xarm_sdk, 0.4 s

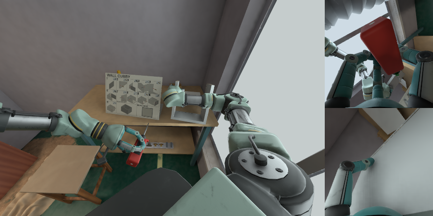R 578 -492 990, 64 -68 -35, 66 72 -20, 7, tips 0 -20 145, 1 6 145, -8 4 145. L 335 -115 978, -51 -67 -53, 24 48 -84, 26, tips 0 46 145, 10 -6 141, 2 -5 143. Base. Head -34 40. Camera 95 -49 1378, 63 -43 -65, -57 -82 0
right.set_servo_cartesian([578.2, -491.5, 990.0, -150.8, 66.3, 164.5])
right.set_gripper_position(41)
right.move_thumb(0.0, -19.9, 145.1)
right.move_index(1.1, 5.6, 144.6)
right.move_middle(-7.5, 4.1, 144.8)
left.set_servo_cartesian([335.4, -114.5, 977.8, -122.1, -4.6, 145.6])
left.set_gripper_position(155)
left.move_thumb(0.0, 46.2, 144.9)
left.move_index(9.8, -6.1, 140.7)
left.move_middle(1.5, -4.8, 143.4)
base.move(0.0, 0.0, 0.0)
head.move(-34.5, 40.2)

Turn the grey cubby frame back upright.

right.set_servo_cartesian([572.3, -487.8, 987.4, -119.5, 75.7, 194.1])
right.set_gripper_position(312)
right.move_thumb(0.0, 20.4, 114.2)
right.move_index(-36.4, -21.3, 88.2)
right.move_middle(34.3, -19.7, 90.5)
left.set_servo_cartesian([335.8, -114.5, 978.3, -122.2, -4.6, 145.6])
left.set_gripper_position(214)
left.move_thumb(0.0, -4.8, 122.1)
left.move_index(-25.3, 15.1, 102.9)
left.move_middle(38.0, 21.3, 88.6)
base.move(0.2, -0.1, 0.0)
